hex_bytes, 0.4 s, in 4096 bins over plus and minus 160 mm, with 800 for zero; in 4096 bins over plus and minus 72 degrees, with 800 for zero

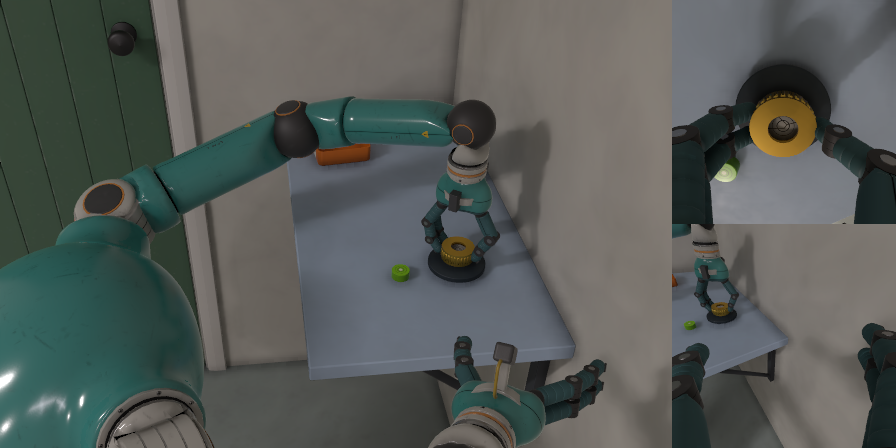R 210 618 578, 47 25 84, 88 -13 -46, 126, tips 0 -75 146, 12 74 147, -12 74 147. L 201 768 975, 2 100 2, 84 0 -55, 45, tips 0 32 145, 12 -30 146, -12 -31 146. Base. Camera 809, 0 59 80, 100 0 0

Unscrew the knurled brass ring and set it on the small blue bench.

8008008008008008000008008008008008008008008008008127F67FE7F9802315C218007EE801800800800800800800800800800
